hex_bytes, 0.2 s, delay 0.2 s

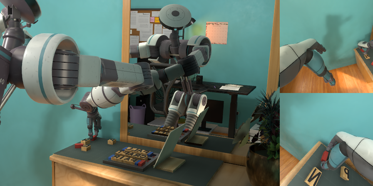R -252 601 1958, 1 100 0, 28 0 96, 34, tips 21 20 153, 21 95 155, 9 54 93. L -597 164 1882, 0 100 0, -25 0 -97, 119, tips 22 14 152, 30 -130 154, 6 -130 154. Camera 649, 1 17 98, 100 -3 0

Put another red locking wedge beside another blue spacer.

801801800800800800C9E7FB81A8007FC7DB8008008008007FF7FF800800800800000800800800800800800800800800
